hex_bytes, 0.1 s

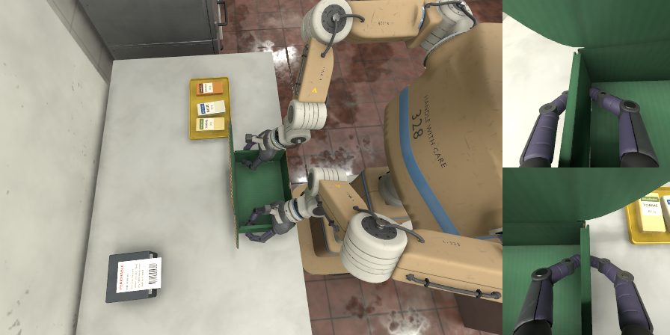R -14 819 369, -58 81 1, -2 -3 100, 4, tips 0 -14 145, 0 7 144. L -1 826 136, -75 63 -22, -17 14 98, 4, tips 0 11 144, 0 -9 146. Base. Camera 867, 1 93 38, 100 -1 0

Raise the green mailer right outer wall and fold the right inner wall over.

80381780B800800800FFF800800800800800800806819803800800800FFF80081980C8007E181383B7C8800
